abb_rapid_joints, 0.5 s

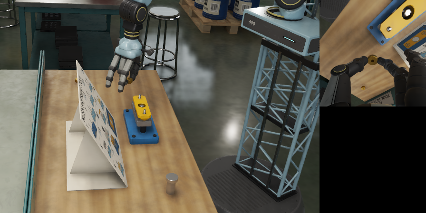R joints 40 53 29 105 -43 34 -7, 676 -200 151, 0 0 -100, 92 40 0, 23, tips 0 -25 175, 30 95 176, 0 22 178, -30 95 176. Torso joints 701. Camera 1528 1166 928, -52 -70 -49, -83 56 9
MoveAbsJ [39.8,52.7,28.7,105.1,-43.5,33.6,-6.6], vmax, fine, tool0;
g_MoveTo 23.2;
Set_thumb [0.0,-24.8,175.5];
Set_index [30.3,95.0,176.0];
Set_middle [0.0,21.6,177.7];
Set_ring [-30.3,94.9,176.0];
Set_torso [701.3];

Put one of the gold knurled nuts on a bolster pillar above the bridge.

MoveAbsJ [33.7,51.3,31.3,108.1,-46.0,34.4,-7.6], vmax, fine, tool0;
g_MoveTo 8.7;
Set_thumb [0.0,-11.7,171.1];
Set_index [30.3,94.6,176.1];
Set_middle [0.0,1.4,170.3];
Set_ring [-30.3,94.5,176.2];
